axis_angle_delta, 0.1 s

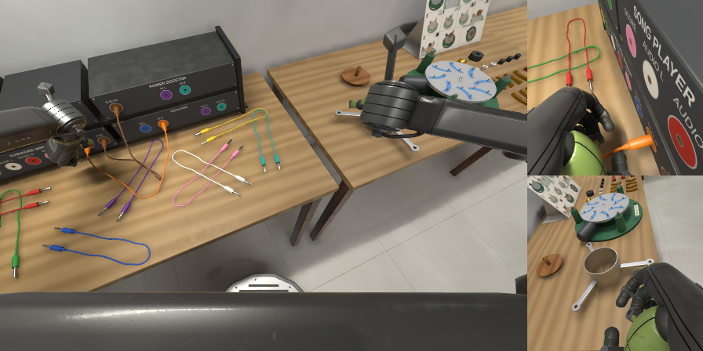R 523 -242 269, 71 23 -67, 17 -97 -17, 14, tips 17 27 106, 17 68 108, 6 44 74, -10 40 66, -22 39 59. L 519 564 91, 45 6 -89, 46 -87 18, 15, tips 17 -26 106, 17 -68 108, 6 -43 74, -10 -40 63, -22 -40 56. Base. Head 0 58. Camera 92 1 640, 52 0 -85, 0 -100 0

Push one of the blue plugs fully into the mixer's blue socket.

right position: 0.0 0.0 0.0; rotation: 0.99 -0.05 -0.11 0.1; gripper: 1.4; thumb: 0.0 0.0 0.0; index: 0.0 0.0 0.0; middle: 0.0 0.0 0.0; ring: 0.0 0.0 0.0; little: 0.0 0.0 -0.1
left position: -4.6 -1.0 2.9; rotation: 0.24 0.01 0.97 9.5; gripper: 1.4; thumb: -0.1 0.0 0.0; index: 0.0 0.1 0.0; middle: 0.0 0.0 0.0; ring: 0.0 0.0 0.3; little: 0.0 0.0 0.1
base: 0.0 0.0 0.0
